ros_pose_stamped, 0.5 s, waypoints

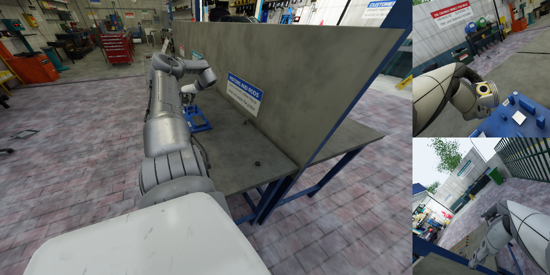R 582 38 498, 32 92 -22, 93 -35 -11, 104, tips 9 -10 133, 25 112 135, 7 113 135, -11 113 131. L 221 927 127, -16 28 -95, 93 -28 -24, 60, tips 13 -14 134, 26 -91 136, 8 -91 135, -11 -46 60. Base. Head 71 40. Camera 81 84 536, 24 72 -65, 95 -32 0
right_pose: {position: {x: 0.5817, y: 0.0376, z: 0.4979}, orientation: {x: -0.661, y: -0.417, z: -0.488, w: 0.389}}
right_gripper: {position: 0.1037}
right_thumb: {thumb_x: 0.0088, thumb_y: -0.0100, thumb_z: 0.1331}
right_index: {index_x: 0.0249, index_y: 0.1123, index_z: 0.1349}
right_middle: {middle_x: 0.0065, middle_y: 0.1127, middle_z: 0.1353}
right_ring: {ring_x: -0.0114, ring_y: 0.1131, ring_z: 0.1313}
left_pose: {position: {x: 0.2206, y: 0.9269, z: 0.1265}, orientation: {x: -0.800, y: -0.577, z: -0.018, w: 0.161}}
left_gripper: {position: 0.0604}
left_thumb: {thumb_x: 0.0126, thumb_y: -0.0144, thumb_z: 0.1341}
left_index: {index_x: 0.0263, index_y: -0.0910, index_z: 0.1355}
left_middle: {middle_x: 0.0078, middle_y: -0.0908, middle_z: 0.1353}
left_ring: {ring_x: -0.0107, ring_y: -0.0462, ring_z: 0.0601}
base: {forward: 0.0000, left: 0.0000, turn_left: 0.000}
head: {pan: 1.244, tilt: 0.706}

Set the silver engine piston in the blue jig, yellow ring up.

right_pose: {position: {x: 0.5818, y: 0.0377, z: 0.4979}, orientation: {x: -0.660, y: -0.417, z: -0.488, w: 0.389}}
left_pose: {position: {x: 0.2623, y: 0.9702, z: 0.1169}, orientation: {x: -0.677, y: -0.679, z: -0.189, w: 0.211}}
left_gripper: {position: 0.0454}
left_thumb: {thumb_x: 0.0176, thumb_y: -0.0634, thumb_z: 0.1181}
left_index: {index_x: 0.0232, index_y: -0.0645, index_z: 0.1306}
left_middle: {middle_x: 0.0058, middle_y: -0.0642, middle_z: 0.1283}
left_ring: {ring_x: -0.0107, ring_y: -0.0454, ring_z: 0.0608}
head: {pan: 1.242, tilt: 0.706}
